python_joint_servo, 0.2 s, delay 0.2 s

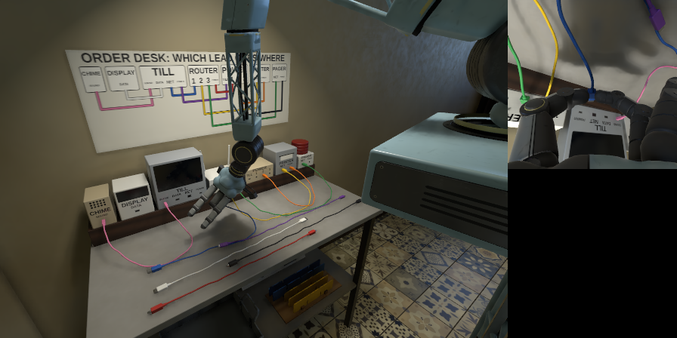R joints -16 59 -8 117 -16 -27 -76, 711 118 897, 48 12 -87, -27 96 -1, 8, tips 0 -17 158, 30 124 158, 0 14 159, -30 126 156. Torso joints 734. Base. Camera 67 530 1366, 68 -62 -40, -68 -73 -2
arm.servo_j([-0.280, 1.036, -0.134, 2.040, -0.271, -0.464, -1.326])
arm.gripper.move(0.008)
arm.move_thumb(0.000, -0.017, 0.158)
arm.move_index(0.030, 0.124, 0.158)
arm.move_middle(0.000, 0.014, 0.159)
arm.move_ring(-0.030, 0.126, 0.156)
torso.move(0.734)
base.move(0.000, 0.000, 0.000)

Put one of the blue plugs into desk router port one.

arm.servo_j([-0.394, 1.047, -0.226, 2.012, -0.003, -0.377, -1.230])
arm.gripper.move(0.000)
arm.move_thumb(0.000, -0.001, 0.147)
arm.move_index(0.030, 0.125, 0.157)
arm.move_middle(0.000, -0.012, 0.141)
